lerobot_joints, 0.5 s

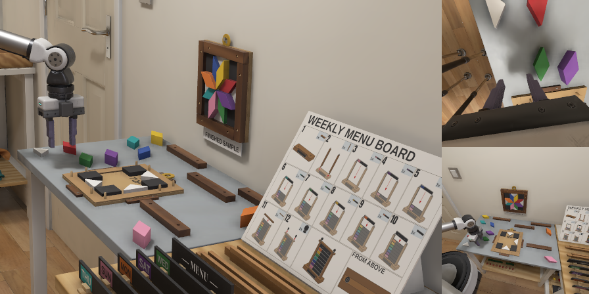R joints -108 101 99 134 88 75 50, 495 229 71, 0 -1 -100, 97 26 0, 46. Torso joints 589. Base. Camera 294 -1666 598, 31 91 -27, 95 -31 4
{"j1.pos": -108.0, "j2.pos": 101.0, "j3.pos": 99.3, "j4.pos": 134.3, "j5.pos": 88.3, "j6.pos": 75.4, "j7.pos": 50.0, "grip.pos": 42, "t1.pos": 588.7, "forward.pos": 0.0, "left.pos": 0.0, "turn_left.pos": 0.0}

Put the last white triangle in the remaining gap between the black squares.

{"j1.pos": -117.2, "j2.pos": 100.5, "j3.pos": 101.9, "j4.pos": 121.7, "j5.pos": 87.5, "j6.pos": 74.1, "j7.pos": 70.9, "grip.pos": 42, "t1.pos": 588.6, "forward.pos": 0.0, "left.pos": 0.0, "turn_left.pos": 0.0}
